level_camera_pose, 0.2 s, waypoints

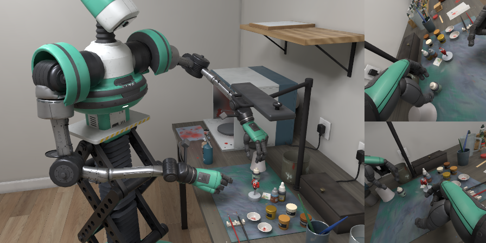R 114 632 1006, 42 59 69, 87 -4 -50, 39, tips 15 10 125, 15 84 125, 6 44 74, -10 40 66, -22 39 60. L 258 604 1119, 0 100 -2, -54 2 84, 40, tips 15 -20 124, 24 -74 125, 6 -74 125, -10 -40 64, -21 -39 58. Camera 708, -2 37 93, 100 4 0
R529658502542559569587496450039t500500500i500500500m500500500r500500500l500500500 L565651530500600498446502584040t500500500i500500500m500500500r500500500l500500500

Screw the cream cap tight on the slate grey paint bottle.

R529658501542559569586496450040m500500499l500499499 L560641532499600497433502574045t500502500i500498500m500498500r500500502l500500501
